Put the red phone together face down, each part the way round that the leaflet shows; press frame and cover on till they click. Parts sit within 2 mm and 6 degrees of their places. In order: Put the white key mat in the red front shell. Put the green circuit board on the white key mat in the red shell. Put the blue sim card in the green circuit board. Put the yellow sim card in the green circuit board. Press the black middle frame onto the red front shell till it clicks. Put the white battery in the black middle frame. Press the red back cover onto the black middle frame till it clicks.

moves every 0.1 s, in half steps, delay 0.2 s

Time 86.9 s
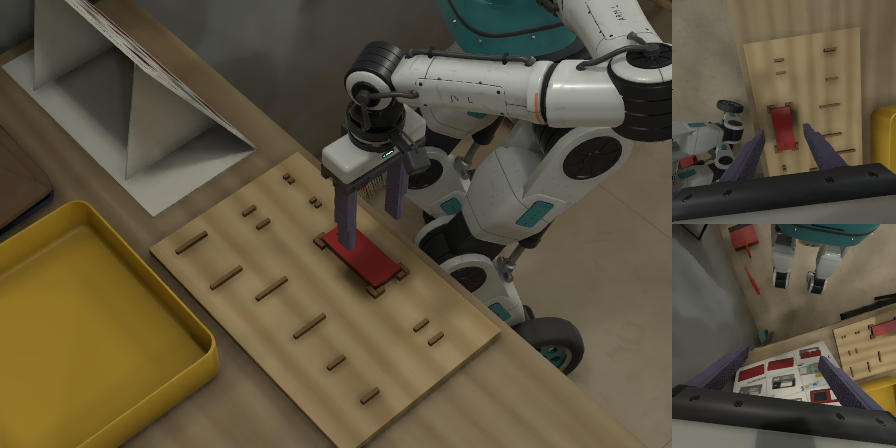C553 R455741573500600500524500403128e465701643 L504789470496600497424495435070e577709448

hold
hold
hold
hold
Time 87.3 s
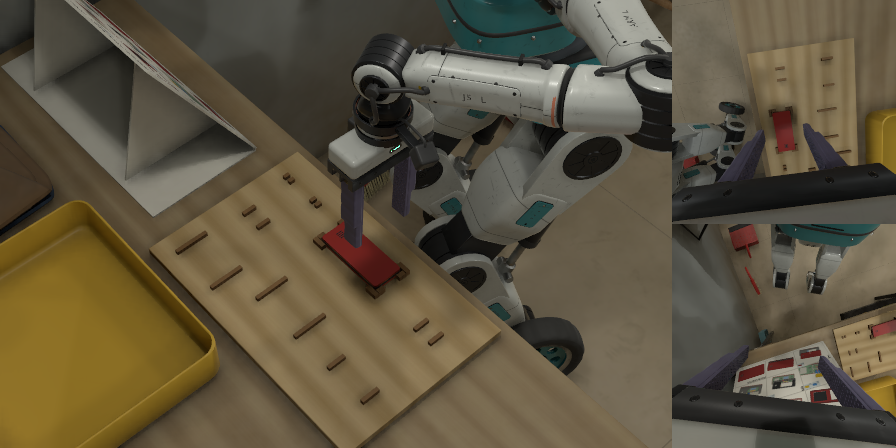C553 R455741573500600500524500403128e465701643 L505787469497600496424495435070e578710448

hold
hold
hold
hold
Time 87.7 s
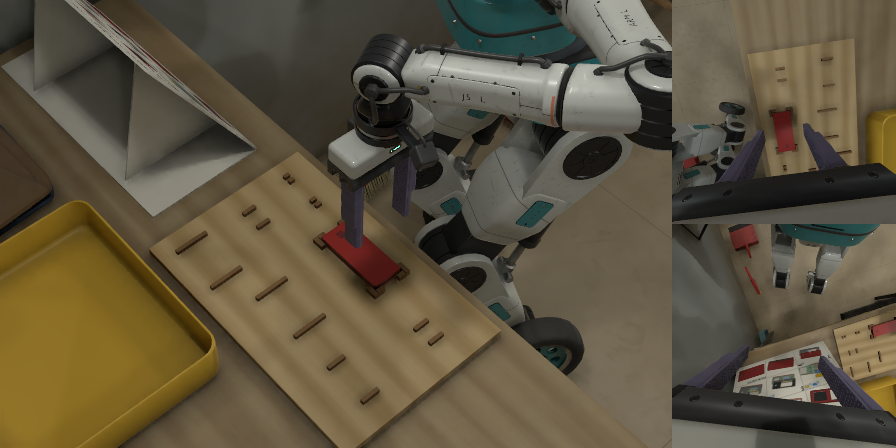C553 R455741573500600500524500403128e465701643 L505787469497600496424496435070e578710448

hold
hold
hold
hold
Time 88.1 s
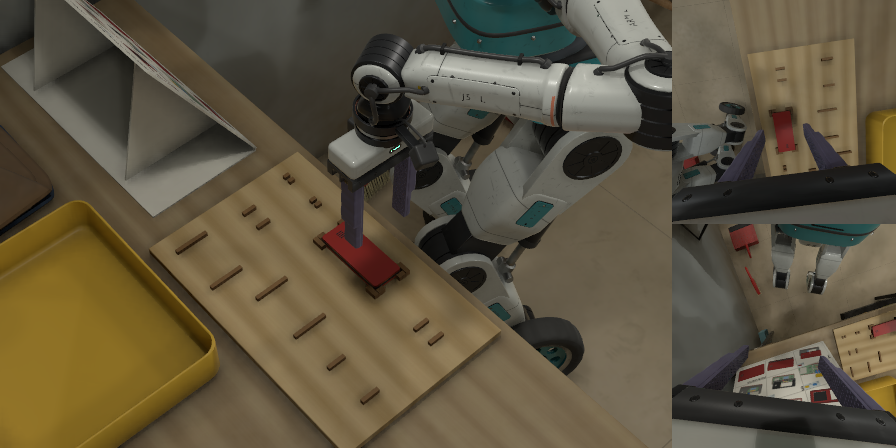C553 R455741573500600500524500403128e465701643 L505787469497600496424495435070e578710448

done
